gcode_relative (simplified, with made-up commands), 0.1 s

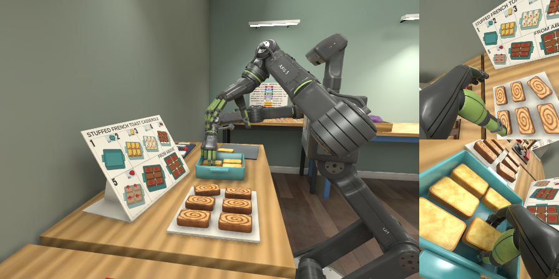R 510 8 883, 0 0 -100, -17 98 0, 53, tips 15 13 125, 24 80 126, 7 81 125, -10 40 65, -21 39 59. L 352 371 1139, 1 0 -100, -91 -42 -1, 96, tips 15 12 123, 21 -106 124, 4 -106 125, -13 -107 122, -28 -104 102. Base. Camera 209 1006 1247, 29 -93 -23, -95 -30 0

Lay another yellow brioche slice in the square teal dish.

T1 G91 G1 X0.0 Y0.0 Z0.0 A0.0 B0.0 C0.0 S61.6
T1 M100 (thumb) 0.0 -1.2 0.0
T1 M100 (index) 1.0 -0.9 0.0
